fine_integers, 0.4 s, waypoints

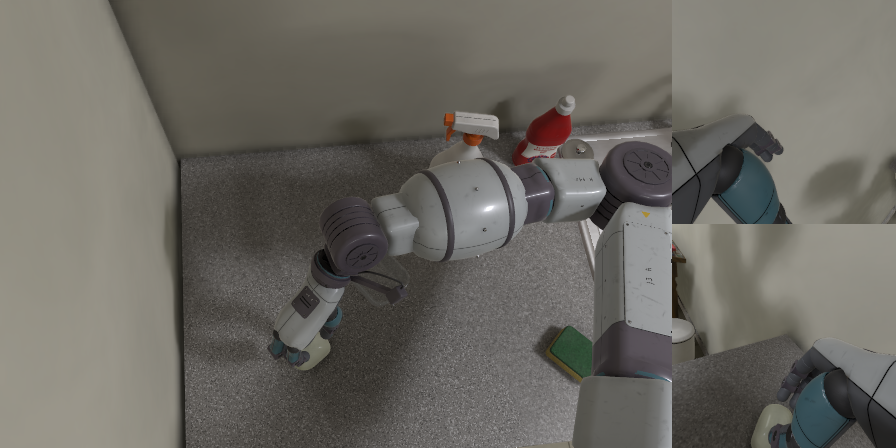R 442 -388 97, -12 6 -99, 65 76 -3, 33, tips 21 32 153, 30 85 155, 6 85 155. L 366 212 770, 0 0 -100, -100 0 0, 119, tips 21 14 152, 30 -130 154, 6 -130 154. Camera 394 -171 1151, 4 -38 -92, -98 -19 3
44152,-38788,9703,-10537,-28218,-243,3263,2125,3184,15320,2959,8471,15462,577,8502,15467,36641,21193,76996,22205,-22223,-5,11900,2134,1352,15193,2995,-12959,15360,579,-13010,15448

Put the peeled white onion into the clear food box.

44753,-38821,8776,-8031,-29347,-225,6720,2118,1290,15322,2961,10271,15497,574,10319,15470,36610,21185,77042,22215,-22214,2,11900,2134,1352,15193,2995,-12959,15360,579,-13010,15448
